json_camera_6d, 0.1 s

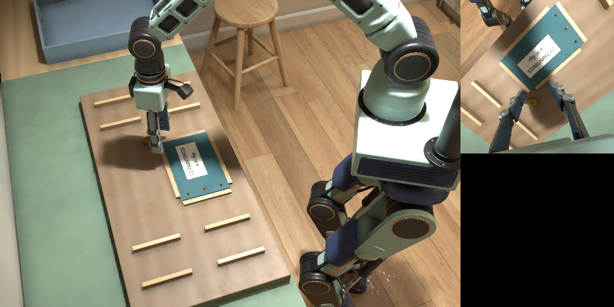R -166 -45 1326, 1 66 75, -15 74 -66, 64. Camera 1052, 0 -66 -75
{"arm": {"position": [-0.166, -0.045, 1.326], "rotation": [0.988, 0.104, -0.111, -0.152, 0.740, -0.655], "gripper": 0.064}}

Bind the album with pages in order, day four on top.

{"arm": {"position": [-0.195, -0.060, 1.340], "rotation": [0.981, -0.149, 0.127, 0.195, 0.734, -0.650], "gripper": 0.050}}
